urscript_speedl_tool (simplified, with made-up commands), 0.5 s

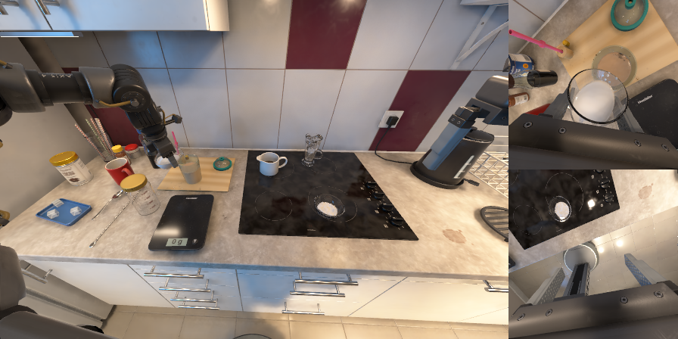R 351 163 212, 0 100 0, 98 0 -19, 110. L -321 371 530, -7 94 33, 64 30 -71, 71. Base. Head 11 39. Camera 514, 0 63 78, 100 0 0

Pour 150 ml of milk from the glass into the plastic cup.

right: speedl(in_tool([0.000, 0.000, 0.000, 0.00, 0.00, 0.00]), a=5)
right: rq_move(0)
left: speedl(in_tool([0.008, 0.047, -0.031, -0.05, 0.10, 0.00]), a=5)
left: rq_move(120)
set_base([0.000, 0.000, 0.000])
set_head([0.00, 0.00])
